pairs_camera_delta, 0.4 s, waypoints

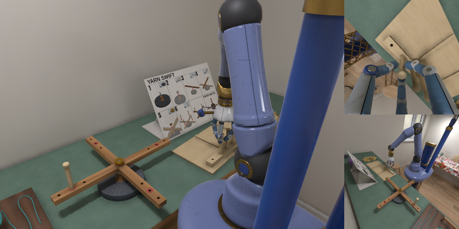R 195 92 985, -1 88 47, 40 -42 81, 18, tips 0 -18 146, 14 8 147, -14 8 147. Base. Camera 1471, 1 -88 -47

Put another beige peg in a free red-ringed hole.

grip=-18 thumb thumb_x=+0 thumb_y=+7 thumb_z=-1 index index_x=-8 index_y=-5 index_z=-2 middle middle_x=+8 middle_y=-5 middle_z=-2 | base forward=+0 left=+0 turn_left=+0.0
